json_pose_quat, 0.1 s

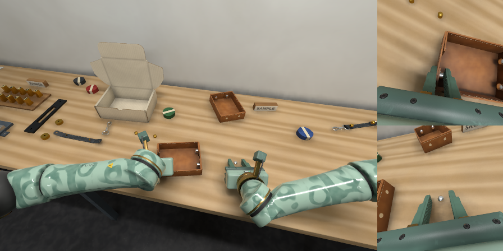R 464 -164 802, 82 -1 -57, -2 -100 0, 36. L 452 101 807, 52 2 -85, 5 -100 0, 16. Base. Head 0 48. Camera 161 0 1329, 67 0 -74, 0 -100 0
{"right": {"position": [0.464, -0.164, 0.802], "rotation": [0.003, 0.885, -0.008, 0.466], "gripper": 0.036}, "left": {"position": [0.452, 0.101, 0.807], "rotation": [0.006, -0.962, -0.025, -0.273], "gripper": 0.016}, "base": [0.000, 0.000, 0.000], "head": [-0.001, 0.838]}

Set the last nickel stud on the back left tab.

{"right": {"position": [0.469, -0.165, 0.796], "rotation": [0.003, 0.885, -0.009, 0.465]}, "left": {"position": [0.452, 0.101, 0.806], "rotation": [0.008, -0.962, -0.024, -0.272], "gripper": 0.000}}
